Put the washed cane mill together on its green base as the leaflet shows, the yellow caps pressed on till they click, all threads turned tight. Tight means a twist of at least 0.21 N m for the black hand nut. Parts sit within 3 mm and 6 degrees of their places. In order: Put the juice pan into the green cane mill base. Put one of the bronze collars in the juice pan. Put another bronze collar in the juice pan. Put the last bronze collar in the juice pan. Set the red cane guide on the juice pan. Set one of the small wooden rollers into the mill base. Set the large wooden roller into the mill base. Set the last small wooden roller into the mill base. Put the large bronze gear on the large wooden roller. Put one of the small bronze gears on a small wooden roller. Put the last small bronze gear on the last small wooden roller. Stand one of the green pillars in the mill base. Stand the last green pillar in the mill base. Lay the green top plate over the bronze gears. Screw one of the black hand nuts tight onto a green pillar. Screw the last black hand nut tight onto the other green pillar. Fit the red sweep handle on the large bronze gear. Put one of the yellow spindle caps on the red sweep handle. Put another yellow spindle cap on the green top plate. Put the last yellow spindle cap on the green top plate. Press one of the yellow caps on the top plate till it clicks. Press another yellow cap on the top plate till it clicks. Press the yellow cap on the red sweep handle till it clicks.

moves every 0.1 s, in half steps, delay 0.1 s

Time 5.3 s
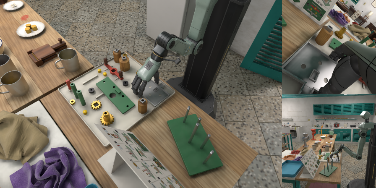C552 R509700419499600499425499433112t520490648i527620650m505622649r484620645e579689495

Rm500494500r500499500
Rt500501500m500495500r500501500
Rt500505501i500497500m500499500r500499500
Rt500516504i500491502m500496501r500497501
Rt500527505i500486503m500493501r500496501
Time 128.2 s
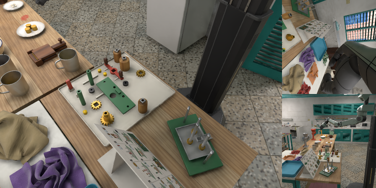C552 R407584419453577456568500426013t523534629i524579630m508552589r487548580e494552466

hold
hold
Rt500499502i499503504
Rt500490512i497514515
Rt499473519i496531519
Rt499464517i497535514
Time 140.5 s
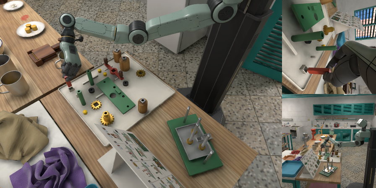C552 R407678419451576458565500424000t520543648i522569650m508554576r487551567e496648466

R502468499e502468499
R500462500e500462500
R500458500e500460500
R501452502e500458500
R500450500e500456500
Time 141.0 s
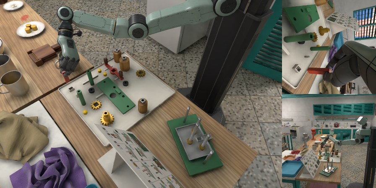C552 R407668419451576458565500424000t520543648i522569650m508554576r487551567e496638466

R500454500e500458500
R502460499e500462500
R500460500e500462500
R500466500e500464500
R500464500e500464500
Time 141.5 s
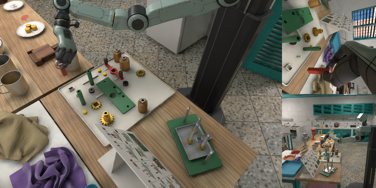C552 R407656419451576458565500424000t520543648i522569650m508554576r487551567e496627466

R502468499e502466499
R502462499e502462499
R500458500e500458500
R501458502e500460500
R501458502e500460500
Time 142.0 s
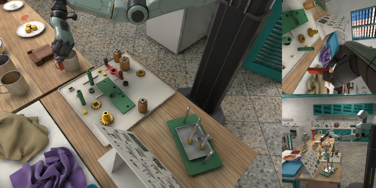C552 R407645418451576458565500424000t520543648i522569650m508554576r487551567e496616466

R500460500e500460500
R500460500e500460500
R500462500e500460500
R500460500e500460500
R500460500e500462500
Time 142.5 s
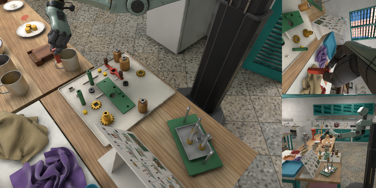C552 R407634419451576458565500424000t520543648i522569650m508554576r487551567e496605466

R502460499e500462500
R502462499e502462499
R500460500e500458500
R500460500e500458500
R500456500e500458500
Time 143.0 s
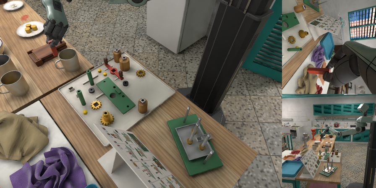C552 R407624419451576458565500424000t520543648i522569650m508554576r487551567e496595466

R500456500e500460500
R500462500e500464500
R500466500e500466500
R500468500e500466500
R500466500e502466499
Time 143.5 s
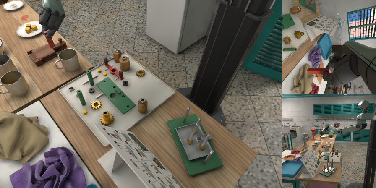C552 R407613419451576458565500424000t520543648i522569650m508554576r487551567e496584466

R503464501e502466499
R503460501e500462500
R500458500e500458500
R500460500e500458500
R500460500e500458500
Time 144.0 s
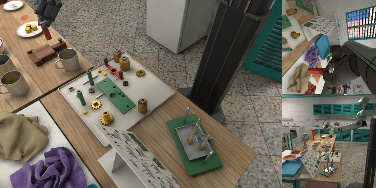C552 R407603419451576458565500424000t520543648i522569650m508554576r487551567e496574466

R500458500e500458500
R500458500e500460500
R502462499e500462500
R502470499e502464499
R500480500e502472499
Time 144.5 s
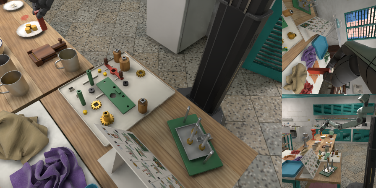C552 R407592419451576458565500424000t520543648i522569650m508554576r487551567e496563466

R500488500e500484500
R500492500
hold
hold
R500498500
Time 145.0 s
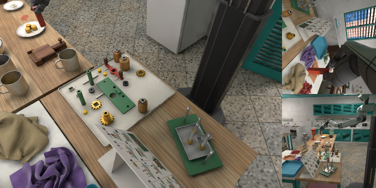C552 R407589419451576458565500424000t520543648i522569650m508554576r487551567e496558466

hold
hold
R515502493500502500500
R533506485500504500500
R548512478500504500500
R558514472500504500500
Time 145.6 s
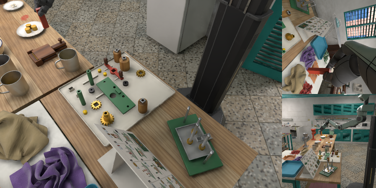C552 R411590417450576459564500423000t520543648i522569650m508554576r487551567e499565465

R565516467499504498500
R567516468499504498500
R571516466500506500500
R582520461500506500500
R593524456499506498500t503511496r500501500
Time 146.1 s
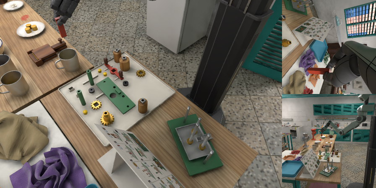C552 R430594408448576462559500419000t520543648i522569650m508554576r487551567e511587461

R603526450499506498500
R611528447500506500500
R613530446500508500500
R613534446501508497500
R613536446501508497500
